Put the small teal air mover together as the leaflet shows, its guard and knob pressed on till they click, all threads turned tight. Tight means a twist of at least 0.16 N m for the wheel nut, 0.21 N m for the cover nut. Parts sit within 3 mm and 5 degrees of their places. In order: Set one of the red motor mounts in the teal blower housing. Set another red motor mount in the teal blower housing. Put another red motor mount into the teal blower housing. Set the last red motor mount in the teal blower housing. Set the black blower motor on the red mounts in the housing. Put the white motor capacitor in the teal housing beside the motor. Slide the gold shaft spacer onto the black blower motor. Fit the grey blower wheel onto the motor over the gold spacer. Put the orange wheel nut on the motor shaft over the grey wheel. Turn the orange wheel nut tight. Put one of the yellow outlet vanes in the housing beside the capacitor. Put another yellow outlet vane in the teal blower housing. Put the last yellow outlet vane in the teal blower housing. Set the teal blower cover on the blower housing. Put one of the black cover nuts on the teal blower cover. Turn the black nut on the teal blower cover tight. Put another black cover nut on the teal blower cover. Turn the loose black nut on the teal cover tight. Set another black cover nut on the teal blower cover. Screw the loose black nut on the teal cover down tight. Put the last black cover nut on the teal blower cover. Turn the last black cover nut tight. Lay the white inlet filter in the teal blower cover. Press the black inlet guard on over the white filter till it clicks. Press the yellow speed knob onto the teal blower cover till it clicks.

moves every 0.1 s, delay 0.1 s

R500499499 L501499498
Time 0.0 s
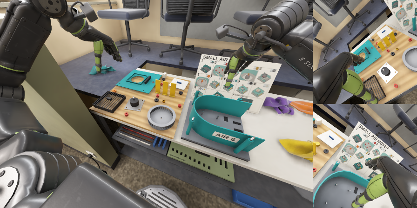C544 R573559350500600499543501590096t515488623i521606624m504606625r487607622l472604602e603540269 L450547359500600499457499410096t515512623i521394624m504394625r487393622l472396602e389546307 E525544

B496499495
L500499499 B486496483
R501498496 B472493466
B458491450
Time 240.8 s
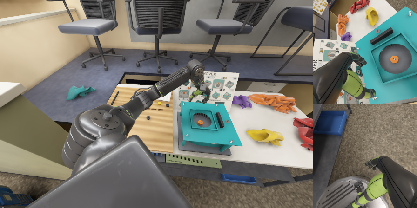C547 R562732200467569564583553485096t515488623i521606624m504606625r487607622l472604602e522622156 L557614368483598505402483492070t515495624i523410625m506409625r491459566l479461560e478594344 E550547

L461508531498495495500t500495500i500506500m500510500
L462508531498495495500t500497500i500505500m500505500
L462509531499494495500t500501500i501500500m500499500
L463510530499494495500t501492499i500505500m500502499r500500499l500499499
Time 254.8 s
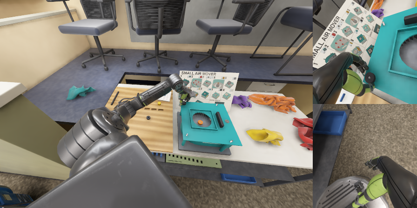C547 R562732200467569564583553485096t515488623i521606624m504606625r487607622l472604602e522622156 L542627381499600500422500438036t517480625i523429625m506429625r490459565l479461559e459604338 E550547

L503500473500498500500t498498500
L523499468500498500500
L529500483500498500500t501500500
L518499507500498501500
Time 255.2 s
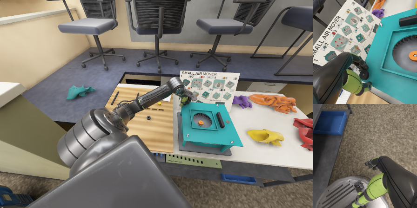C547 R562732200467570564583553485096t515488623i521606624m504606625r487607622l472604602e522622155 L545628371500600500424500435035t514477624i523428625m506426626r490459565l479461559e458606335 E550547

L496498526500498500500
L479500527500498500500
L472500512500497500500
L480499493500497500500t494495499
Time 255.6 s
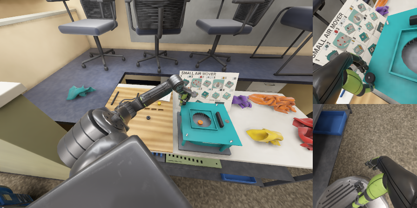C547 R562732200467569564583553485096t515488623i521606624m504606625r487607622l472604602e522622156 L542628380499600500427500432036t518480625i523429625m506429625r490459565l479461559e460605338 E550547

L505500474500498500500t498498500
L524499467500498500500
L523500473
Lt501500500
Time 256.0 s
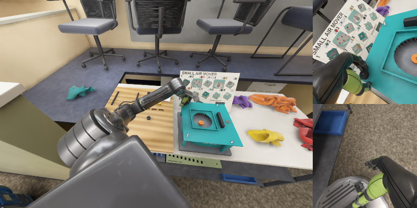C547 R562732200467570564583553485096t515488623i521606624m504606625r487607622l472604602e522622155 L545628370500600500429500429036t514477624i523428625m506424626r490459565l479461559e459607334 E550547

Lm500505499
L499499500m500501500
hold
hold
